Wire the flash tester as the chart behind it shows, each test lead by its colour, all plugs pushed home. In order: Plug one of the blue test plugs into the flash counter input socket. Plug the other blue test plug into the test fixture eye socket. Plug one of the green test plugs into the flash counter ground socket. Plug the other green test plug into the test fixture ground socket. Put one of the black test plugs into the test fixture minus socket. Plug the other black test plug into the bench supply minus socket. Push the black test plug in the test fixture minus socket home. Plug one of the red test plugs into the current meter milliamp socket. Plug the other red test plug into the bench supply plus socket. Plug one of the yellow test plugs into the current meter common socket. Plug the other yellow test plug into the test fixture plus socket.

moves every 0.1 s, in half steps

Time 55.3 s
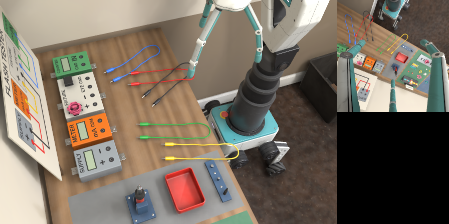C557 R534641387501600500531500405175t500404700i583548700m417548700e522584477

R504498498
R503496500t500506500i495497500m505497500
R503490500t500512500i490494500m510494500
R503488500t500512500i490494500m510494500
Rt500511500i491495500m509495500
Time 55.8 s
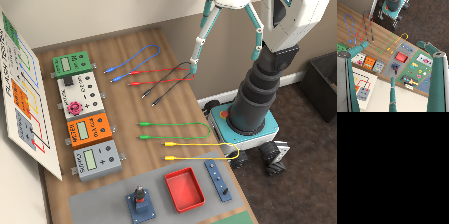C557 R534640387501600500531499405156t500416700i573542700m427542700e523584477

Rt500511500i490495500m510495500
Rt500511500i491495500m509495500
Rt500511500i491495500m509495500
Rt500511500i491494500m509494500
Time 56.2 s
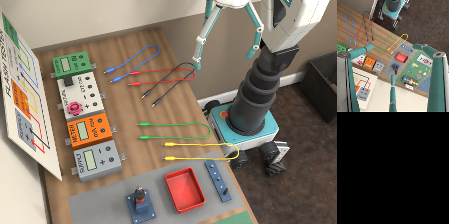C557 R534639387501600500531499405129t500430700i562536700m439536700e523584477

Rt500511500i491494500m509494500
R504498498t500511500i490494500m510494500
R505498496t500511500i490495500m510495500
Rt500511500i490495500m510495500
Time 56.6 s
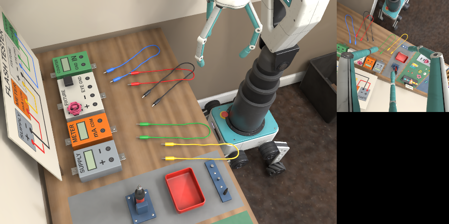C557 R535639387501600500531499405099t500446700i549528700m451528700e523584477

Rt500512500i490494500m510494500
R504498498t500512500i490494500m510494500
Rt500512500i490494500m510494500
Rt500512500i489494500m511494500
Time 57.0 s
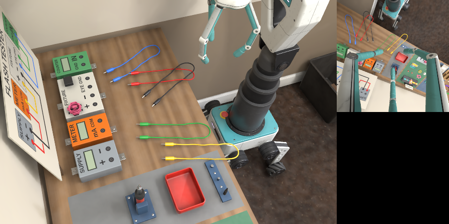C557 R535639387501600500531499405068t500462700i536521700m464521700e523584476

Rt500513500i489494500m511494500
Rt500513500i489494500m511494500
R504494498t500506500i489493500m511493500e492506497
R506484499t500506500i495497500m505497500e483512492
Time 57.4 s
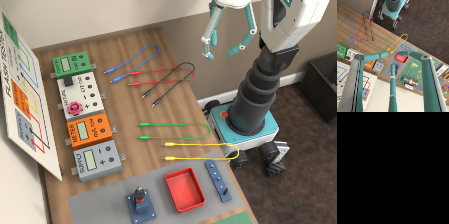C557 R535639387501600500531499405036t500477700i522513700m478513700e523584476

R506474499i495497500m505497500e478512489
R504462501t500510497i489494496m511494496e481504488
R503452500t500501500i498499500m502499500e485496486
R504444498499500502500i501501501m499501501e491488486
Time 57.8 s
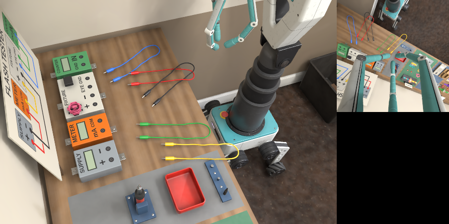C557 R535632387501600500531499405017t500485698i513507698m487507698e520584474

R504446498e494482488
R504448498t500499500e498478489
R503454500e499476492
R503456500e499476492
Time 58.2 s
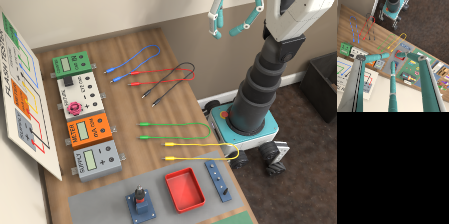C557 R535623387500600499531499405025t500481700i516510700m484510700e519580473

R503458500e499474492
R504458498e499474492
R504458498e499472492
R502456497e499470492
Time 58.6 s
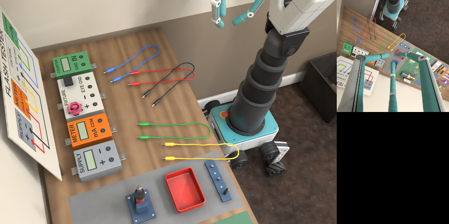C557 R535615387500600499531499405025t500481700i516510700m484510700e519575472

R501454498e499468492
R501452498e499468492
R501454498e498468493
R503452500e499466492
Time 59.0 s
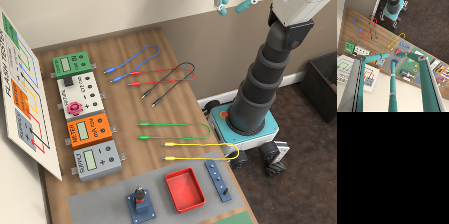C557 R535607387500600499531499405025t500481700i516510700m484510700e519569471

R503452500e499466492
R504454498e499468492
R504456498e498468493
R504456498e498468493
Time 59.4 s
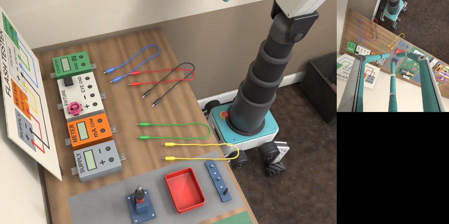C557 R535598387500600499531499405025t500481700i516510700m484510700e519563470

R503456500e498468493
R501458498e498470493
R501458498e498470493
R504458498e499470492
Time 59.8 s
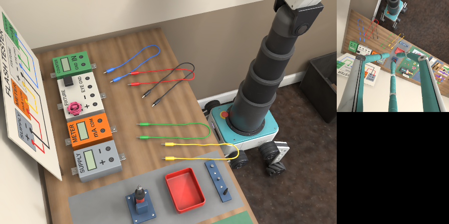C557 R535591387500600499531499405025t500481700i516510700m484510700e518557469

R504458498501500498500e499472492
R504458498e497472490
R503456500e496468492
R503456500e495464496
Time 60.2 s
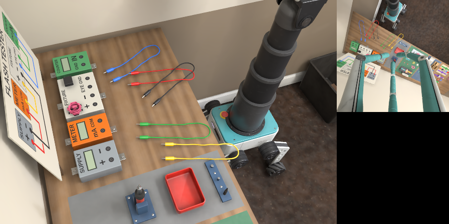C557 R535583387501600500531500405025t500481700i516510700m484510700e518551468

R504460498e496462499
R504470498e496468499
R504480498e497480500
hold
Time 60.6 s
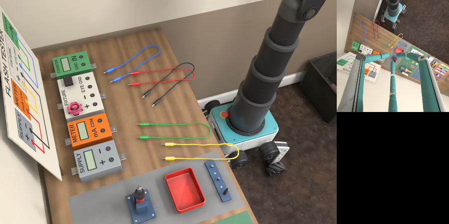C557 R535577387501600500531500405025t500481700i516510700m484510700e517545467

hold
hold
B500502500
B502508500
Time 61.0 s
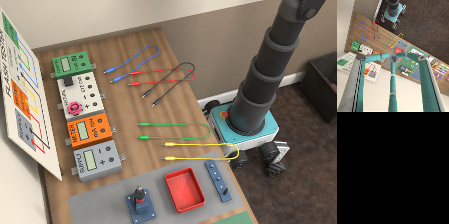C557 R535577387501600500531499405025t500481700i516510700m484510700e517545467

B505519500
B508531500
R507502480502500501500 B511542500
B513550500
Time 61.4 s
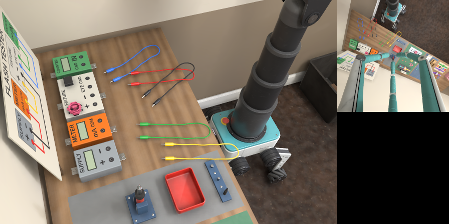C557 R535577376501600499531499405025t500481700i516510700m484510700e520545453

B515556501
B516559501
B516561500
B516561500
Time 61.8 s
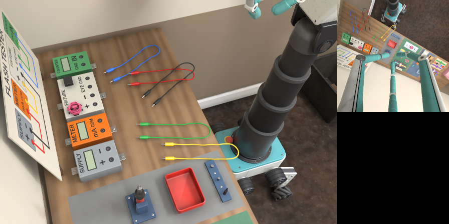C557 R538577346500600500531500405025t500481700i516510700m484510700e521545426

B516559501
B515555501
B513550500
B511542500
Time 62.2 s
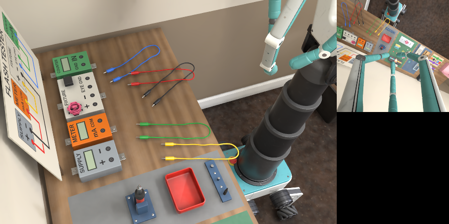C557 R539577320501600500531500405025t500481700i516510700m484510700e521545402

B509533500
R500496513 B506523500
B503511500
hold
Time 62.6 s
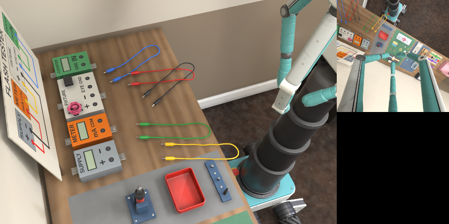C557 R540577308500600500531500405025t500481700i516510700m484510700e521545392

hold
hold
hold
hold
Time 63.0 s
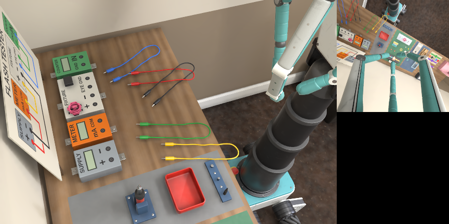C557 R539577312501600499531499405025t500481700i516510700m484510700e521545393

hold
hold
hold
hold
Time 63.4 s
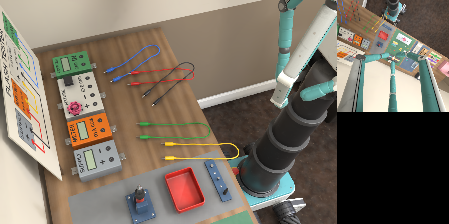C557 R540577310501600500531500405025t500481700i516510700m484510700e522545391

hold
B500500500
R503500500
R502502497498502499500
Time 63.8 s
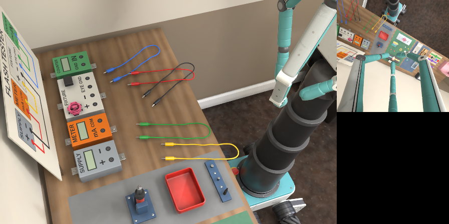C557 R539577311501600500531499405025t500481700i516510700m484510700e522545391

R502504494497504498500e491516498
R498508493495506496500e487524500
R496510492494510495500e484532498
R494514488492512494500e482538501
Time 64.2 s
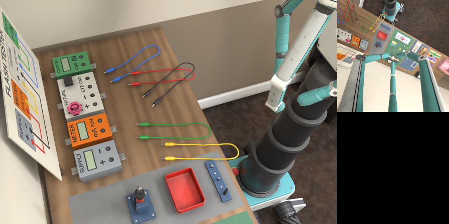C557 R539579309503600497527496404025t500481700i516510700m484510700e520548391

R494516488490514490500e477548500
R491520486488518489500e474558501
R488522486487520488500e473566502
R485524484485524486500e473574502
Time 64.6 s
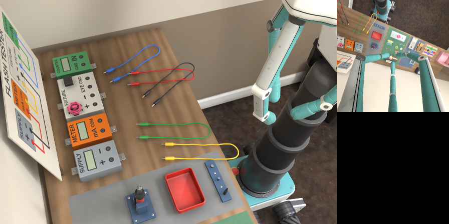C557 R537582307509599489516488402025t500481700i516510700m484510700e516558391

R482524484483528482500e472582507
R479526484483532480500e474590508
R472528487482534477500e477598508
R467530488482538474500e480604510
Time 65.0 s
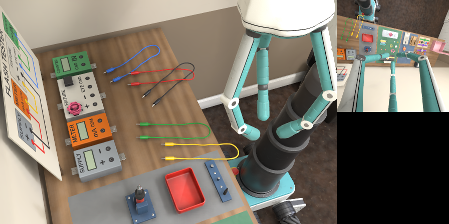C557 R533587303517595476495476403025t500481700i516510700m484510700e511574392

R460532490482542471500e482614514
R455536494481548468500e490620517
R450540497482552467500e497624518
R440542503482556464500e503626522
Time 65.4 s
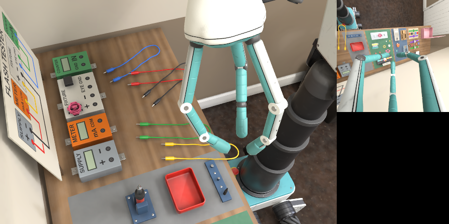C557 R525593301526587458462470413025t500481700i516510700m484510700e509595395

R433550510484558461500e512632527
R427556518486562459500e520630530
R422564527488564456500e528630533
R418574536489568454500e537630538
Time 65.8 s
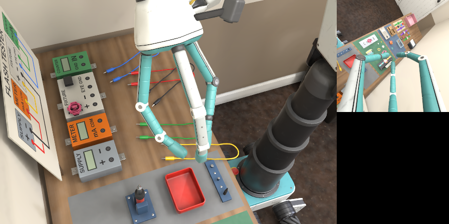C557 R511602303528575440425478438025t500481700i516510700m484510700e512619400

R414584548491570451500e547630540
R410592560493572450500e555626543
R412602574495574449500e564622545
R415612587497576450500e571616548
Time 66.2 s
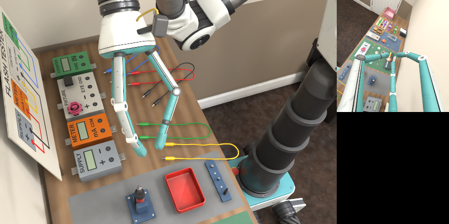C557 R494618312519564425402504479025t500481700i516510700m484510700e521643408

R419620599498576449500e579608551
R422626614498578449500e585600553
R424632633499582447500e589590554
R422636654501586446500e594582555
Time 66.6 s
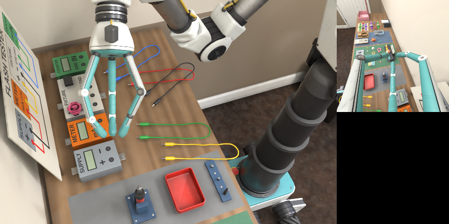C557 R477641333500559419411537527025t500481700i516510700m484510700e537662418

R416640682497592443500e594572555
R413640707495596444500e588560553
R422634719492596447500e578548546
R437624718491590451500e567536537
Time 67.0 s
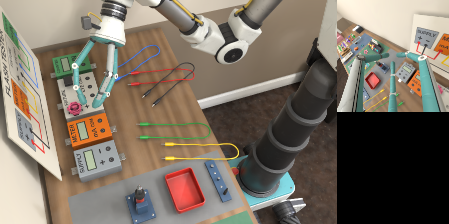C557 R459667369475561425458564565025t500481700i516510700m484510700e554674427

R455616711492584457500e557526530
R472608701493576462500e550520527
R490602694492570467500e545518523
R507596685493566470500
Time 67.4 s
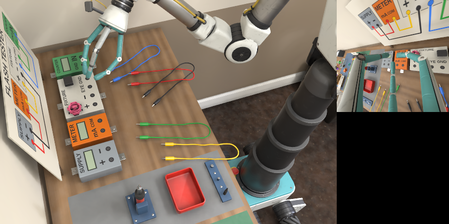C557 R451689409457566438511572569025t500481700i516510700m484510700e564679433

R521588673496562472500
R531578656498556476500
R536570639498548479500
R539560622499542482500
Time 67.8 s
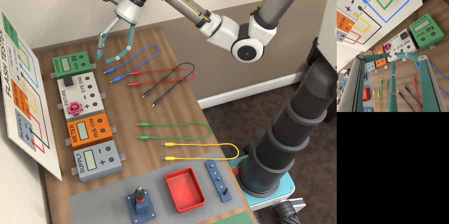C557 R455705440449572453546569556025t500481700i516510700m484510700e572681436

R538550606499536484500
R537540585500530487500
R531528566499524492500
R522518544499516494500
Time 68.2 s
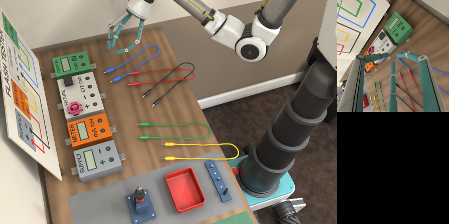C557 R461714458446576463562565544025t500481700i516510700m484510700e575682437

R515510524501508496500
hold
hold
hold
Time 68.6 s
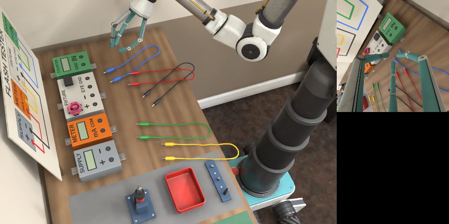C557 R463715462447577465564564542025t500481700i516510700m484510700e576682438

hold
hold
R501496498
R501494498
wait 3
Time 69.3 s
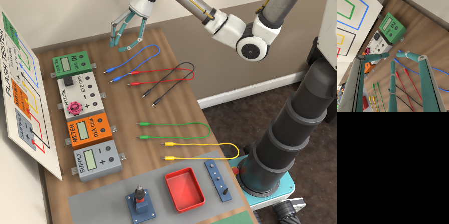C557 R463715461447577465564564542025t500481700i516510700m484510700e576682438

R500522503500496500500
R498550506500492500500
R497572508500488500500
R497574508500486503500
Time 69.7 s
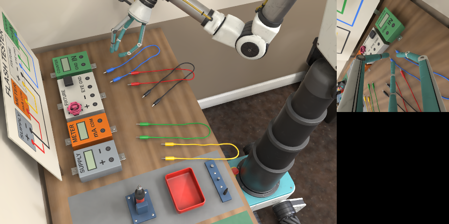C557 R462725462449577462562564545025t500481700i516510700m484510700e576682440

R498568506502488501500
R499556504e499498524
R499534502500498500500
hold
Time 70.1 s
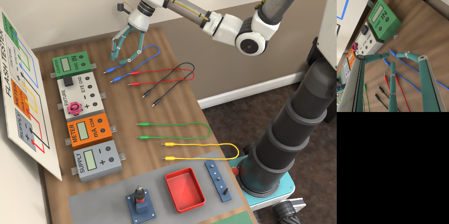C557 R462734463450577460560564548025t500481700i516510700m484510700e576682444

hold
hold
R494506491500506500500
R483516482500512500500
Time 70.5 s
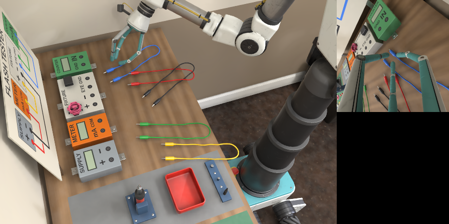C557 R461735463449577460561564547025t500481700i516510700m484510700e576682443

R478522476502514501500
R476524475502514501500
R482526481
R485530486500506500500
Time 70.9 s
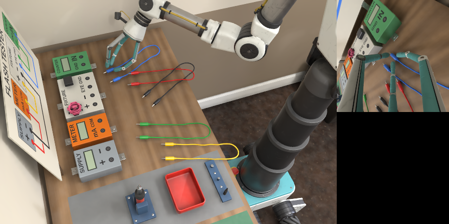C557 R456741459446577465564564542025t500481700i516510700m484510700e575682438

R490530493
R498528496
R502520497
Rt500505500i497501501m504501501
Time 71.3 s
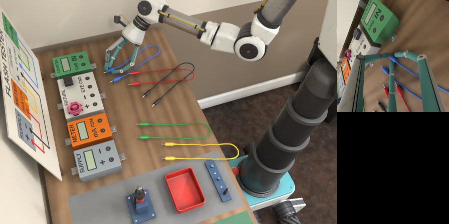C557 R455744459446576465564565542019t500481700i514503698m486503698e574682437

Ri497503502
Rt500505500i497503502m503503502
Rt500499500i496503502m499506502
Rt500499500i496503502
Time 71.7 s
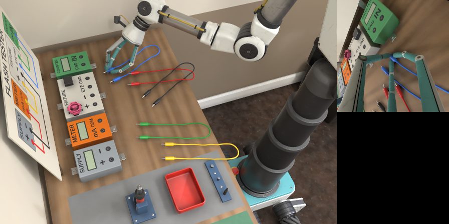C557 R455744459445576465564565542013t500484700i510501699m488501698e574682437

Rt500503499i499504501m501505501
Rt500508498i495503499m507502499
Rt500510497i493501498m509501498
R504506498t500508498i492501498
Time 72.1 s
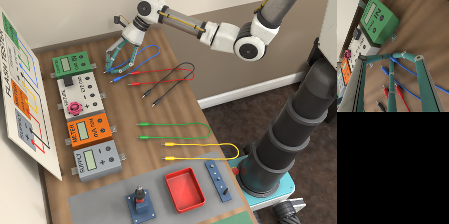C557 R455744459445576465564565542011t500486699i510501698m489501698e573682437

R504498498m508500499
R504492498
R504484498t500506498i492499497
R504476498
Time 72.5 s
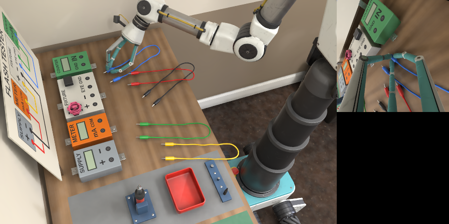C557 R455743458446577465564564542008t500490698i509502699m489503699e574682437

R503466500t500502499m510497496
R503470500t500501500i491498497
R503478500
Rt500501500m508498497
